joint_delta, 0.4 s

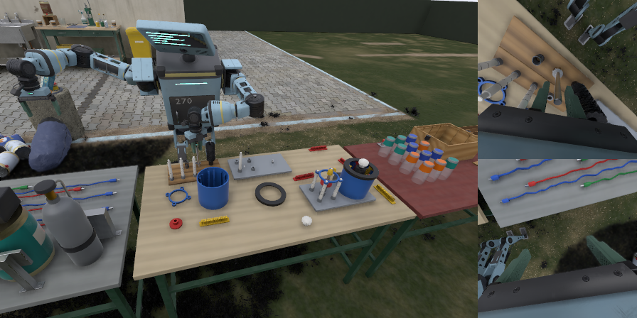R joints 67 119 -52 87 109 -90 -25, 223 -709 329, 0 0 -100, 0 -100 0, 110. L joints 104 13 -98 111 -99 83 -53, 357 -7 129, 0 -1 -100, -48 88 0, 30. Torso joints 459. Base. Camera 1403 -49 833, -78 21 -59, 23 97 4

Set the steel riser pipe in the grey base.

L500500500500500500500470
